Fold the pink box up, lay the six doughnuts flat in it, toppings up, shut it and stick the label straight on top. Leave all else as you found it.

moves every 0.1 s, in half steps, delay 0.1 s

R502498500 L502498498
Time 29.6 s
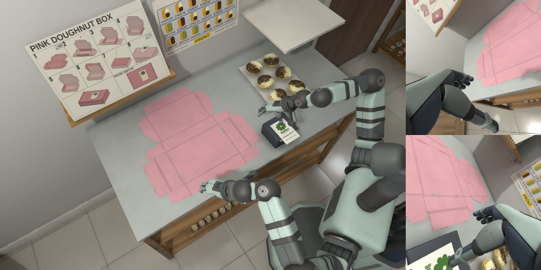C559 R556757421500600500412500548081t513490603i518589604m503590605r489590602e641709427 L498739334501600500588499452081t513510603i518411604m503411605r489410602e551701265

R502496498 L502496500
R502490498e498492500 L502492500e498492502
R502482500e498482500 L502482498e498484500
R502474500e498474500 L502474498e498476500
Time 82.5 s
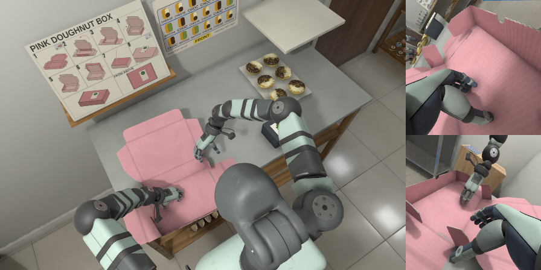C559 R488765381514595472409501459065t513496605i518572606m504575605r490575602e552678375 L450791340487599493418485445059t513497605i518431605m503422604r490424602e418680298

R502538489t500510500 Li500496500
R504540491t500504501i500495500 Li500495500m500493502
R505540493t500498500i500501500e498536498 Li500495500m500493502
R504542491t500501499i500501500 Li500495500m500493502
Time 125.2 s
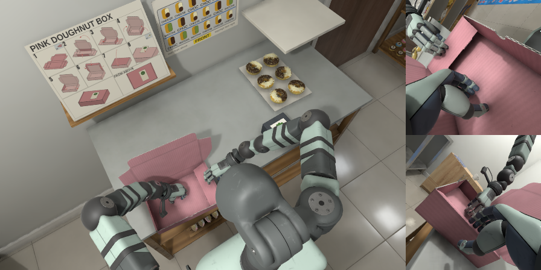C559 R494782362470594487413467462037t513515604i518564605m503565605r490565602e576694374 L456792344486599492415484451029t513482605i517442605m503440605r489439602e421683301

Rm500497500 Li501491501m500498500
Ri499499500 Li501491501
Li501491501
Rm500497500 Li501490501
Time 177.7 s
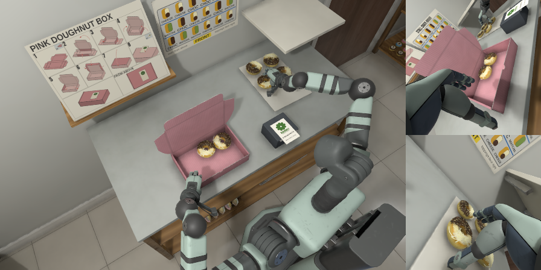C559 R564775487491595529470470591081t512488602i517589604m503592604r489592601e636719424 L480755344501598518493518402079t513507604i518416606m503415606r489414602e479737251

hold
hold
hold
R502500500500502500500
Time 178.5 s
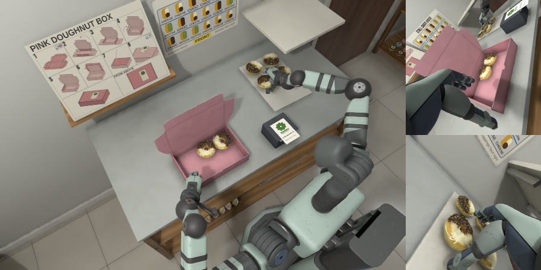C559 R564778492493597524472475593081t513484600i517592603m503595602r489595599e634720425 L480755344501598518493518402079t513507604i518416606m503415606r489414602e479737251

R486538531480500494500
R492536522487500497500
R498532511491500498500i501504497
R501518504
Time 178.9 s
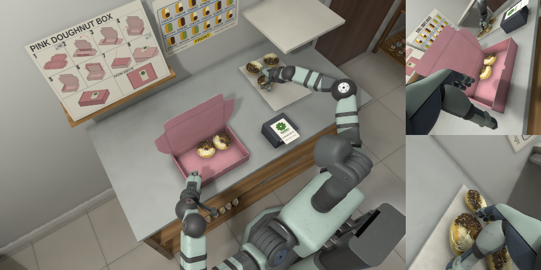C559 R561787498497599511471488595081t513482599i517596601m503597601r489598598e623723428 L480755344501598518493518402079t513507604i518416606m503415606r489414602e479737251

hold
R502498498
hold
Rt496497499i500496501m500492504r500493504
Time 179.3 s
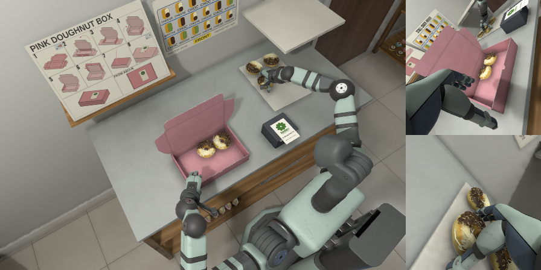C559 R561789498497599510471490595081t513481599i518596601m503597601r489598598e622724428 L480755344501598518493518402079t513507604i518416606m503415606r489414602e479737251

Rt496503502i500494503m500487504r500484505
Rt497511505i500496502m500486503r500486504
Rt501516505i500499500m500490501r500491501
Rt502514504i500498501r500496500
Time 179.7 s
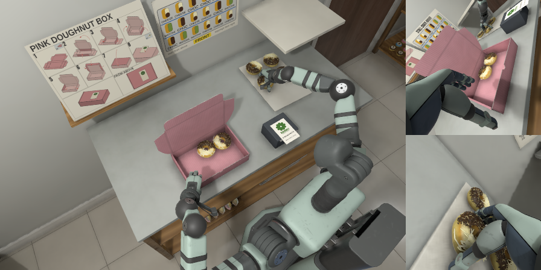C559 R561789498497599510471489595081t509490603i518590604m503583605r489583603e622724428 L480755344501598518493518402079t513507604i518416606m503415606r489414602e479737251

Ri500497501
Ri500496501
Ri500498500r500499500
Rt500502500i500498500
Ri500496500
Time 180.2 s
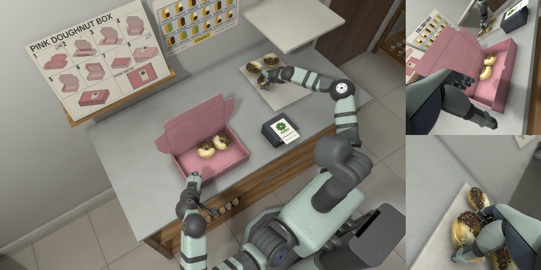C559 R561789498497599510471489595075t511497605i518586605m503582605r490581602e622724428 L480755344501598518493518402079t513507604i518416606m503415606r489414602e479737251

Ri500495501
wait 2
R502462500
R502424498e498476488
R497416486500496500500i500499500
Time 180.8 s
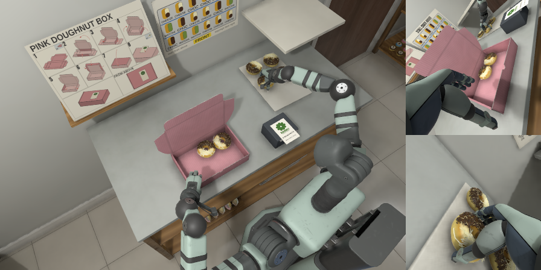C559 R561786498497599510471490595073t511497604i518582605m503582605r490581602e622723428 L480755344501598518493518402079t513507604i518416606m503415606r489414602e479737251

R494430471500492500500
R484454444500486500500
R478480415500478500500
R473492401500474500500
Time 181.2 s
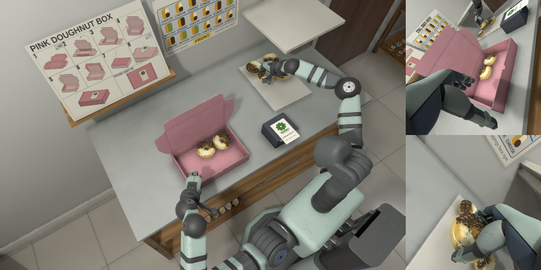C559 R559771491496599510465489593072t511497604i518582605m503582605r490581602e624717424 L480755344501598518493518402079t513507604i518416606m503415606r489414602e479737251

R473492397500474502500
R473494397500474500500
R473494397500474500500e515494495
R471494398500474500500
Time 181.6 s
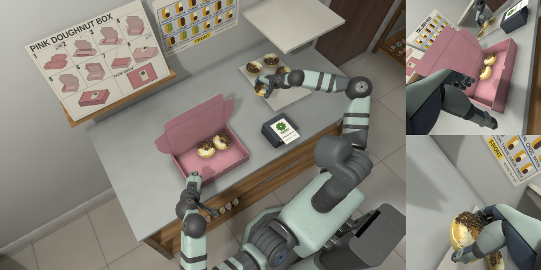C559 R552770469494599510448488584072t511497604i518582605m503582605r490581602e631713422 L480755344501598518493518402079t513507604i518416606m503415606r489414602e479737251

R473494397498474500500
R473492397498474500500
R471492398500474502500
R466492403500472502500
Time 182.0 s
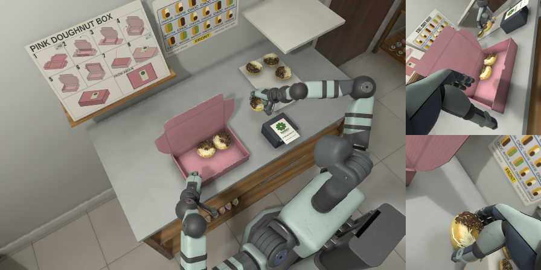C559 R546769447492599509432488572072t511497604i518582605m503582605r490581602e632711420 L480755344501598518493518402079t513507604i518416606m503415606r489414602e479737251

R460492408500470500500
R451490414498466498500e464488495
R443488422498464498500e456492497
R436488429498464498500e450490494
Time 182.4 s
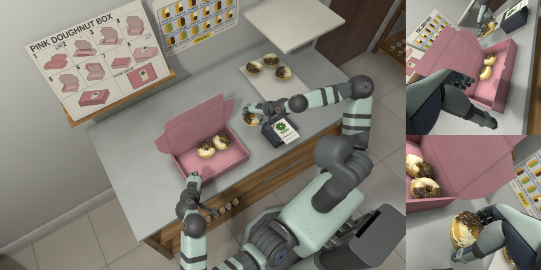C559 R534767424490599506415489552072t511497604i518582605m503582605r490581602e625706417 L480755344501598518493518402079t513507604i518416606m503415606r489414602e479737251

R433490432500464498500e443492493
R426496438500468500500
R417502446498472500500
R410506451498476500500
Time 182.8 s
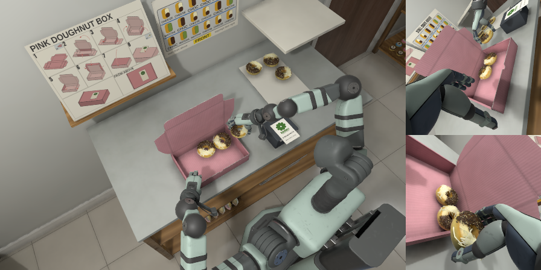C559 R518766409491599503405490529072t511497604i518582605m503582605r490581602e610705415 L480755344501598518493518402079t513507604i518416606m503415606r489414602e479737251

R409508454500476502500
R409508454500476502500
R409508454500476502500
R407508456500478502500
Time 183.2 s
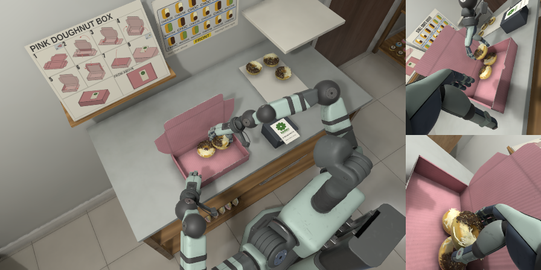C559 R497767399490600501401490510072t511497604i518582605m503582605r490581602e591707410 L480755344501598518493518402079t513507604i518416606m503415606r489414602e479737251

R407510456500478502500e413534465
R409510456500476500500
R416508458500478500500
R450502474500488502500
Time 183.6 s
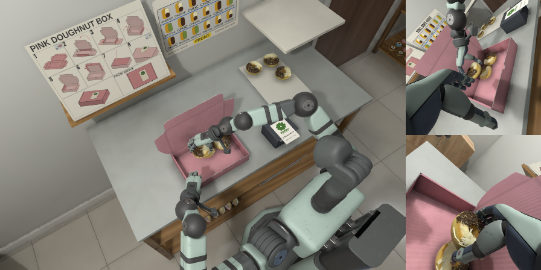C559 R479770390490600500401490495072t511497604i518582605m503582605r490581602e576712403 L480755344501598518493518402079t513507604i518416606m503415606r489414602e479737251

R486498491
R502496502498500502500
hold
hold
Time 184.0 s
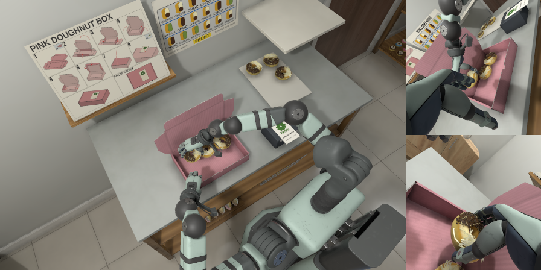C559 R472770387490599499401490489072t511497604i518582605m503582605r490581602e570715398 L480755344501598518493518402079t513507604i518416606m503415606r489414602e479737251

R494530511
R486560521
R483566516
R484556503
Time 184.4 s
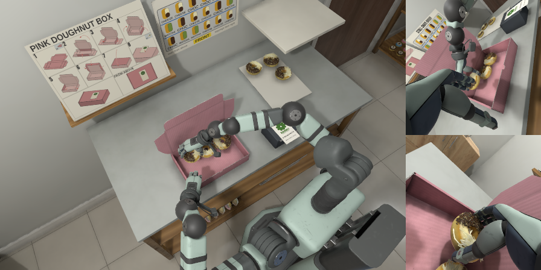C559 R470777389490599499401490489072t511497604i518582605m503582605r490581602e568719399 L480755344502598518493518402079t513507604i518416606m503415606r489414602e479737251

R493548495
R499542496
R500526502
R500512508
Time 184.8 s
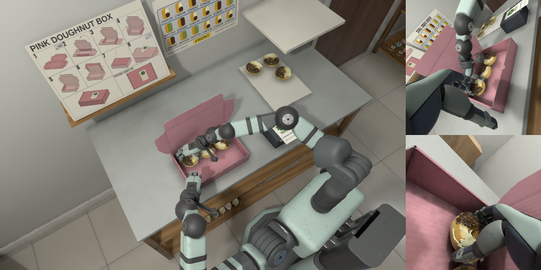C559 R467789389490599499401490489072t511497604i518582605m503582605r490581602e565726400 L480755344502598518493518402079t513507604i518416606m503415606r489414602e479737251

R498504511
R498500509
hold
hold
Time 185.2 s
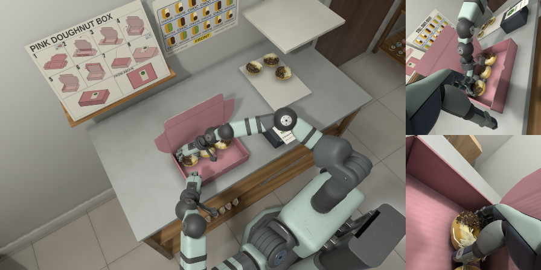C559 R466791391490599499401490489073t511497604i518582605m503582605r490581602e564728400 L480755344502598518493518402079t513507604i518416606m503415606r489414602e479737251

R502498500
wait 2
Rt502499500i500501500m500502500r500503500
Rt502495500i500505500m500506501r500506500
Rt502491498i500509498m500510500r500508500
Rt501491497i500510497m500509499r500508499
Rt501493497i500505498m500505498
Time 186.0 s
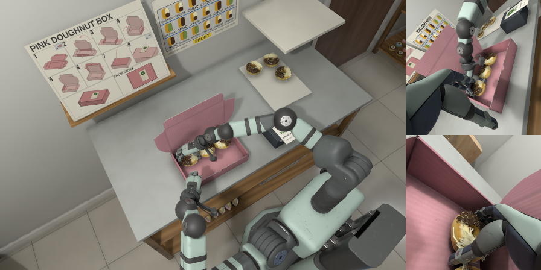C559 R466791391490599499401490489081t513490603i518588605m503588606r489586603e564728399 L480755344502598518493518402079t513507604i518416606m503415606r489414602e479737251

Rt500497499i500502499m500501499r500503499
R504492499t499501501i500499500r500502499
R506460501t500503501r500502499
R511428502t499503501
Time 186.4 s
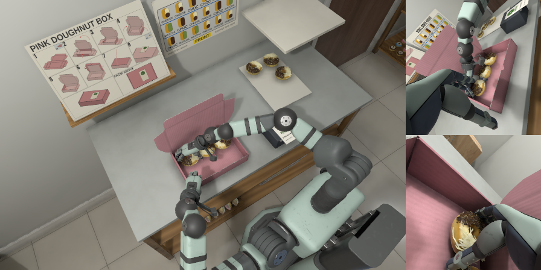C559 R466790391490599499401490489081t513485601i518590604m503592604r490591601e564727399 L480755344502598518493518402079t513507604i518416606m503415606r489414602e479737251

R517414503
R526420505500504500500e523462501
R552444516496510501500r500499500
R580470530494514501500
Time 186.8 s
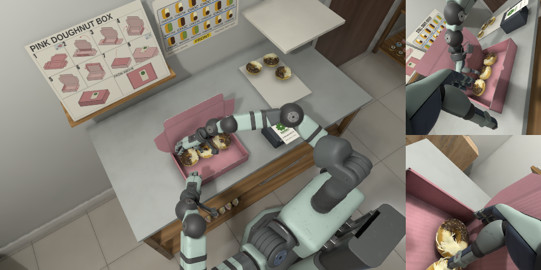C559 R469774392490599499401490490081t513488602i518588605m503592604r490593601e568718399 L480755344502598518493518402079t513507604i518416606m503415606r489414602e479737251

R598482537494518501500
R601486536492518500500
R601486534492518500500
R601486534492520500500e591492542
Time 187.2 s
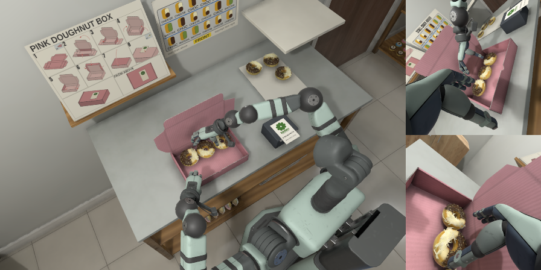C559 R488769399488599495401488504081t513488602i518588605m503592604r490592601e587711411 L480755344502598518493518402079t513507604i518416606m503415606r489414602e479737251

R601488536492520500500
R600488537492518500500
R600488538494518499500
R596492541494520499500
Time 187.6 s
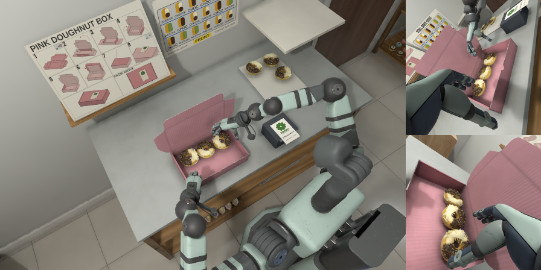C559 R510766407487599491402488519081t513488602i518588605m503592604r490592601e608710419 L480755344502598518493518402079t513507604i518416606m503415606r489414602e479737251

R589498553494524501500
R583504564495528503500
R578508572496530503500e576532511
R575508574498528502500
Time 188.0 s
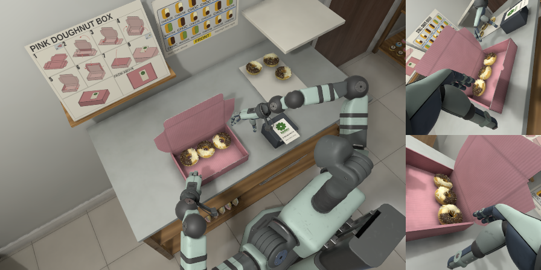C559 R530766418483598489408488537081t513488602i518588605m503592604r490592601e629712422 L480755344502598518493518402079t513507604i518416606m503415606r489414602e479737251

R574504572498526502500
R577494568501522504500
R579486567503518505500
R581484565504514507500
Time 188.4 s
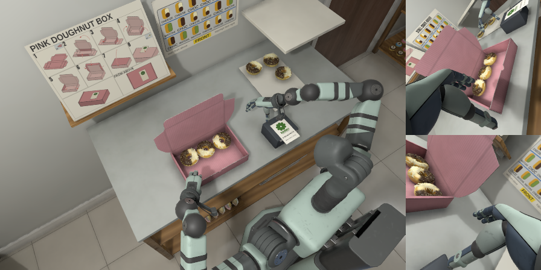C559 R548766436478597493418486556081t513488602i518588605m503592604r490592601e650722421 L480755344502598518493518402079t513507604i518416606m503415606r489414602e479737251

R583492564504512507500
R583500566505514505500
R581504567505514505500
R581504565506514507500
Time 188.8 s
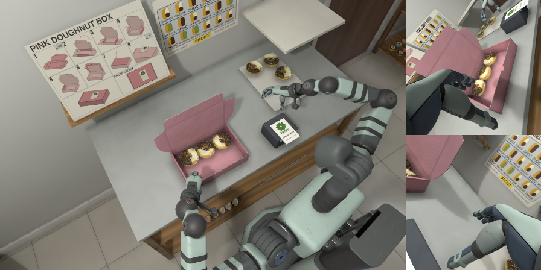C559 R564765450473596498425480563081t513488602i518588604m503592604r490592601e661731418 L480755344501598518493518402079t513507604i518416606m503415606r489414602e479737251

R582506563506514507500
R583506564504514507500
R581506565503514505500
R581506565505514505500
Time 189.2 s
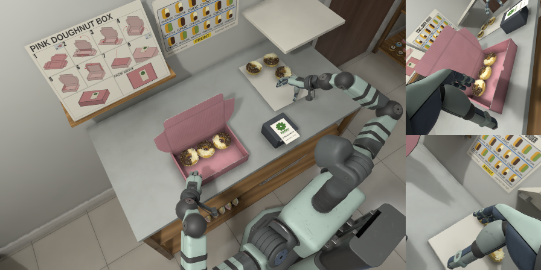C559 R582766464467594504433474569081t513488602i518588604m503592604r490592601e671744414 L480755344501598518493518402079t513507604i518416606m503415606r489414602e479737251

R581506565506514507500
R581510565506514507500
R579518563505514505500
R574526560505514505500
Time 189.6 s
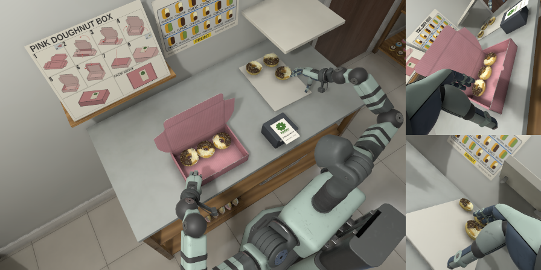C559 R600768479464593511442468575081t513488602i518589604m503592604r490592601e675754411 L480755344501598518493518402079t513507604i518416606m503415606r489414602e479737251

R551530557505512505500
R522528555505508505500
R480524549505504505500
R448524546507502505500
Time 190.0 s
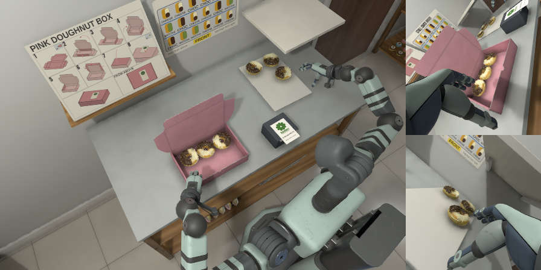C559 R611774493461591517450464578081t512488602i518589604m503592604r490592601e675757410 L480755344501598518493518402079t513507604i518416606m503415606r489414602e479737251

R433522542507502505500
R434520538507502505500
R458512523505500503500
R485504505
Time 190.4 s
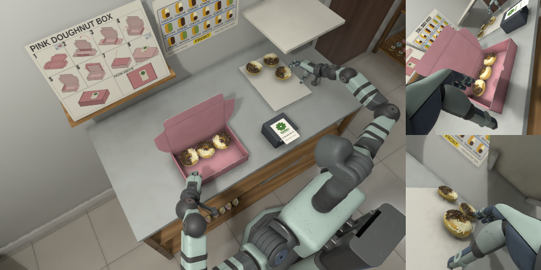C559 R597780504458588522452458577081t512488602i518589604m503592604r490592601e668746417 L480755344501598518493518402079t513507604i518416606m503415606r489414602e479737251

hold
hold
hold
hold
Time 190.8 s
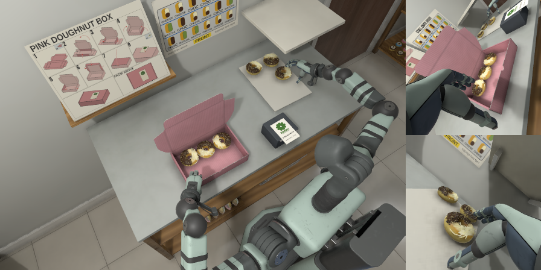C559 R596780504458588522452458577081t512488602i518590604m503592604r490592601e668746417 L480755344501598518493518402079t513507604i518416606m503415606r489414602e479737251

R500498498
R499496496
hold
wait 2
R486504511495500497500t500497498i500504497m500503498r500503499
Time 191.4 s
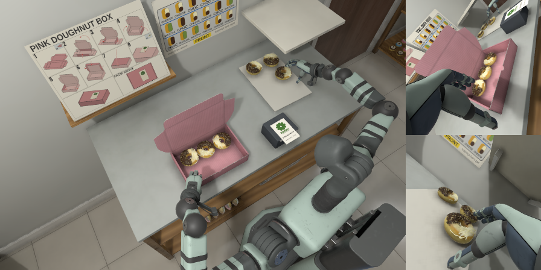C559 R596780504458588522452458577081t512488602i518590604m503592604r490592601e668746417 L480755344501598518493518402079t513507604i518416606m503415606r489414602e479737251

R470508523491500494500t500494497i500507496m500506497r500506497e453468530
R460508525491500494500t500494497i500507496r500506497e445470532
R462510524491500494500i500506496
R470512521488500492500i500504497
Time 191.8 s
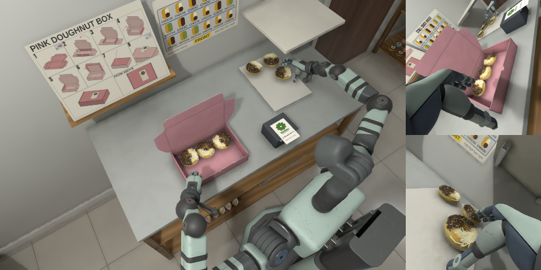C559 R590782509461591516450465579081t512482600i517593603m503597601r490597598e657739423 L480755344501598518493518402079t513507604i518416606m503415606r489414602e479737251

R479516515483502489500i500504497
R488522511481502488500
R493524508481500488500
R498516502486500491500
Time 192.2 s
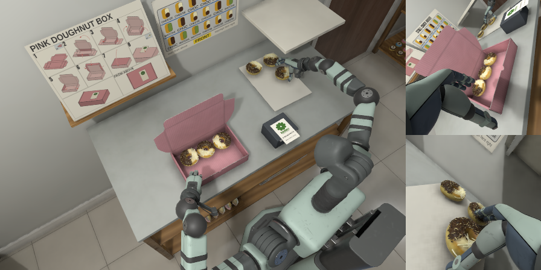C559 R586787512469595504448480583081t513481599i517594602m503598601r490598598e644736428 L480755344501598518493518402079t513507604i518416606m503415606r489414602e479737251

R500504498495500497500
hold
Rm500499500
hold
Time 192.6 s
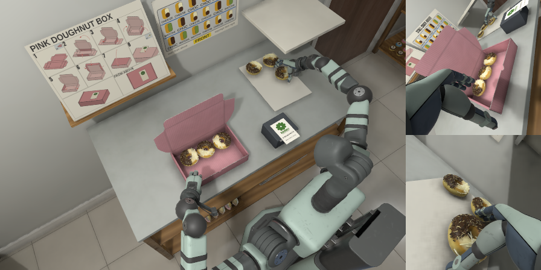C559 R585788512471596500448484584081t513481599i517594602m503598601r489599598e642735428 L480755344501598518493518402079t513507604i518416606m503415606r489414602e479737251

hold
Rr500499500
hold
Rt495500501i501496502m500488504r500487505
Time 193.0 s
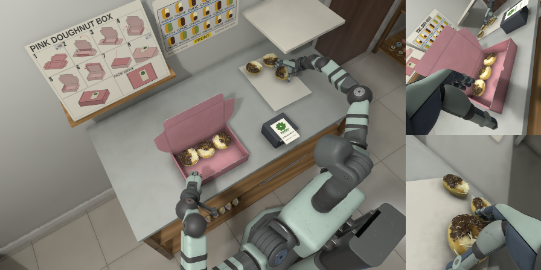C559 R585788512471596500448484584081t513481599i517594602m504597601r489599597e642735429 L480755344501598518493518402079t513507604i518416606m503415606r489414602e479737251

R502498498t496508504m500487504r500484505
Rt499515504m500487503r500485504
Ri500498500m500493501r500489502
hold
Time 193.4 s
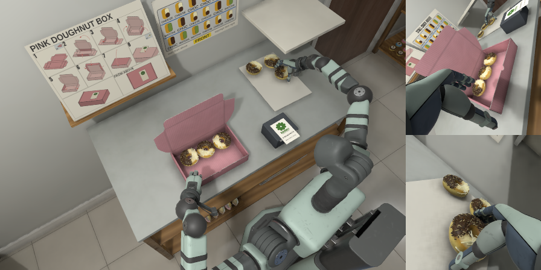C559 R585788512471596500448484584081t509489603i518590604m504585605r490587602e643735428 L480755344501598518493518402079t513507604i518416606m503415606r489414602e479737251

Rt500504501i500497501
Rt501503500i500493501
Rt502504500m500498500r500496500
hold
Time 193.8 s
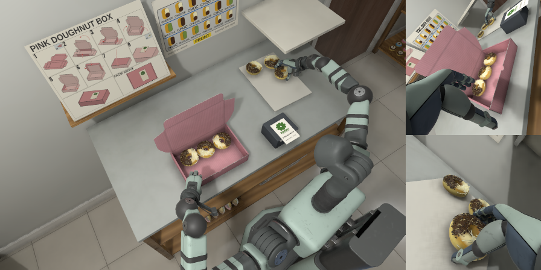C559 R585788512471596500448484584076t511496604i518586605m504582605r489584602e643735428 L480755344501598518493518402079t513507604i518416606m503415606r489414602e479737251

Ri500498500
Rt499501501
hold
hold
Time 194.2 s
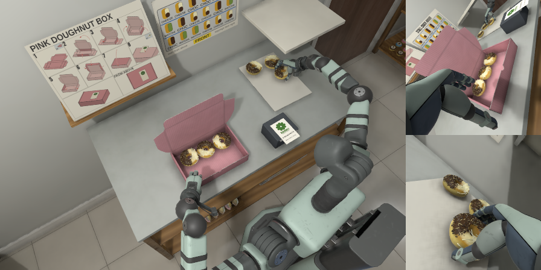C559 R585788512471596500448484584072t512498604i518582605m504582605r490583602e643735428 L480755344501598518493518402079t513507604i518416606m503415606r489414602e479737251

hold
Rt500503501
hold
Rt500504501
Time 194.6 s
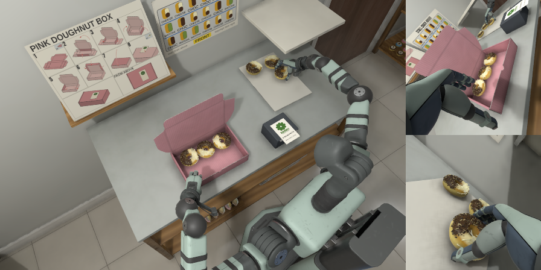C559 R585788512471596500448484584072t512497605i518582605m504582605r490583602e642735428 L480755344501598518493518402079t513507604i518416606m503415606r489414602e479737251

Rt501505501
Rt501505500
Rt501505500
R504498497t501504499
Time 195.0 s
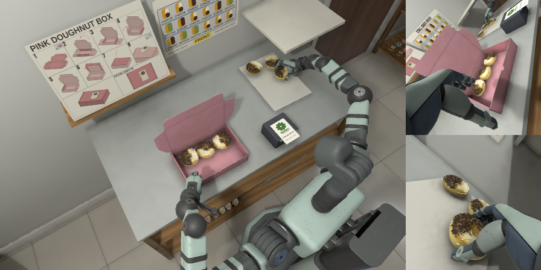C559 R585788512471596500448484584071t512498605i518582605m504582605r490583602e642735428 L480755344501598518493518402079t513507604i518416606m503415606r489414602e479737251

R514486489507500505500
R528474480517500511500t499500500
R546472468517500511500t498499500
R559474459514500509500t498498500
